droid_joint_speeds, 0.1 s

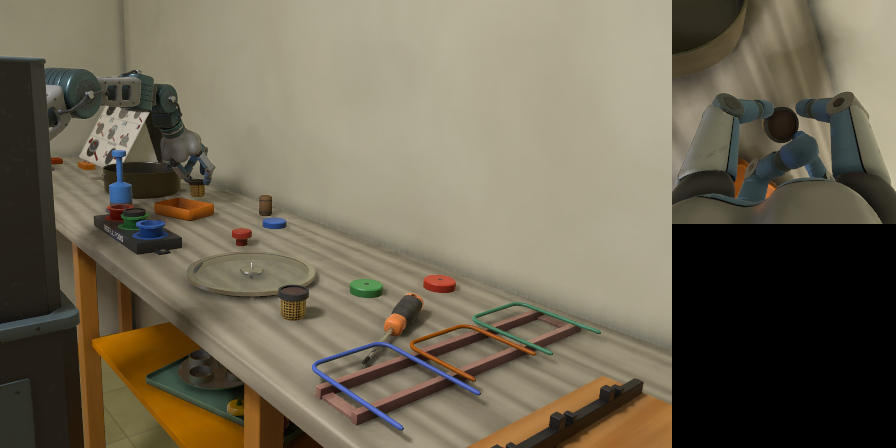R joints 25 32 56 45 4 45 91, 565 -642 71, 27 -50 -82, -88 -47 0, 41, tips 0 -31 158, 33 0 157, 0 29 158, 24 0 98. Torso joints 536. Base. Camera -947 62 370, 76 -60 -24, -61 -79 4

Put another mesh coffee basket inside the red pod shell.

[-0.60, 0.88, -0.81, 1.03, -0.41, -0.23, -0.12, 0.83, 0.000, 0.000, 0.000, 0.000, 0.000, 0.000, 0.000, 0.000, 0.000, 0.000, 0.000, 0.000, 0.000, 0.000, 0.000, 0.00]
